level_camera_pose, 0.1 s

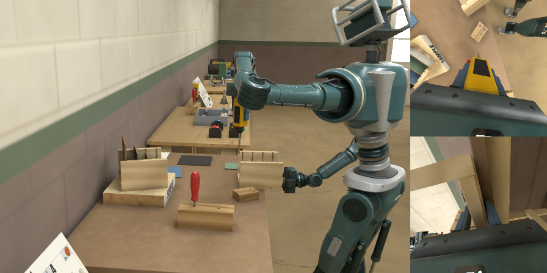R 292 667 1789, -100 0 -2, 0 100 -1, 32. L 137 325 1541, 0 100 0, 73 0 -68, 42. Base. Camera 680, 0 25 97, 100 -1 0
R573667697400500498500600499032 L534581635500600500573500432042 B500500500

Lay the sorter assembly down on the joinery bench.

L534581635500600500573500432032
